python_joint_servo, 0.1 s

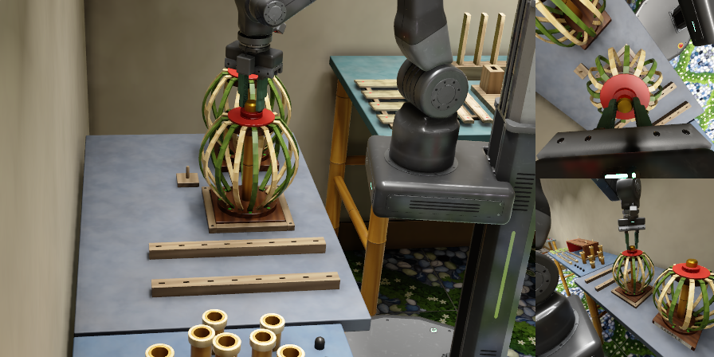R joints -22 21 100 0 59 140, 445 87 1019, 0 -1 -100, -89 45 0, 29. Torso joints 471. Base. Camera 410 1807 1742, 0 -89 -46, -100 -2 5
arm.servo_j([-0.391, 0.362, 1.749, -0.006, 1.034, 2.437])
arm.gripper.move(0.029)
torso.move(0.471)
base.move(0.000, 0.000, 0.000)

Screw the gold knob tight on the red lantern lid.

arm.servo_j([-0.391, 0.362, 1.750, -0.006, 1.033, 2.458])
arm.gripper.move(0.042)
